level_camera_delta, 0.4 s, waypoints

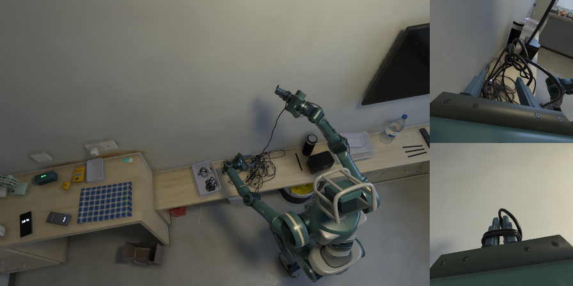R 230 1070 898, -79 -22 56, 27 -96 -1, 9. L 140 1810 906, 83 38 42, 45 0 -89, 63. Base. Camera 1998, -6 86 50, 100 7 0

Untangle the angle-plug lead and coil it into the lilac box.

R500500500500500500491 L536515516500497500499 B500500500
